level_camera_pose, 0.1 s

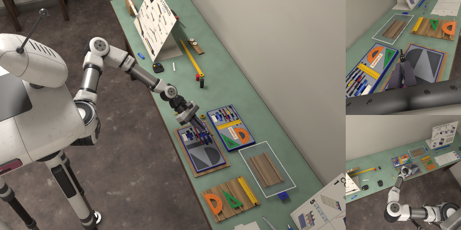R 113 1279 951, 67 59 -44, -55 0 -84, 9. Base. Camera 2186, -1 78 63, 100 1 0
R528820488567559456445500416009 B500500500

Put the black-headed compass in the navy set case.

R528820488567559456445500416008 B501537478
